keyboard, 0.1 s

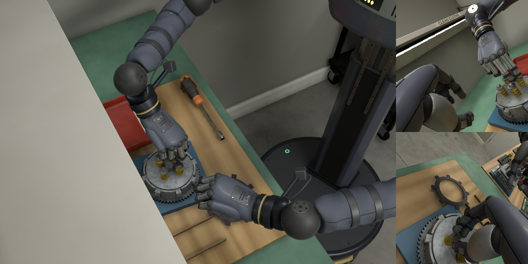R -61 1003 639, 0 100 0, 74 1 -68, 8, tips 14 34 125, 24 58 125, 7 57 126, -10 41 66, -21 39 60. L 13 936 486, -56 79 26, 71 62 -33, 13, tips 15 -27 124, 15 -66 125, 7 -43 74, -10 -40 66, -21 -39 60. Base. Camera 1117, 0 82 57, 100 0 0

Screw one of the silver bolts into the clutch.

R> d1 e12 x8 thumb 1 1 -1 index 0 -1 -1 middle 0 -2 -1 ring 0 0 -2 little 0 0 -2
